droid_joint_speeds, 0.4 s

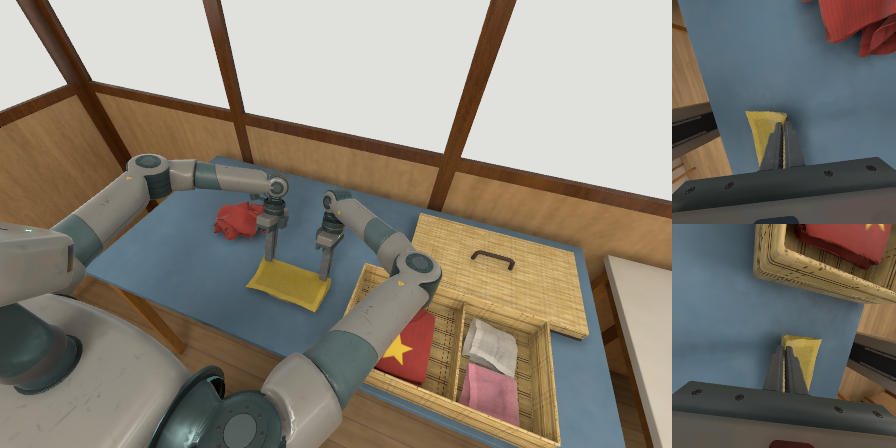R joints 78 24 -89 81 -79 98 -33, 572 -124 825, -42 0 -91, -91 0 42, 4. L joints 86 19 -103 78 111 -88 -33, 571 79 826, -42 0 -91, 91 0 -42, 4. Torso joints 666. Base. Camera 63 -366 1658, 64 26 -72, 38 -93 1

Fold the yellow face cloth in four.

[-0.03, -0.09, -0.02, -0.26, -0.01, 0.02, -0.16, 1.00, -0.07, -0.10, 0.00, -0.29, 0.02, -0.07, -0.18, 1.00, 0.004, 0.000, 0.000, 0.000]
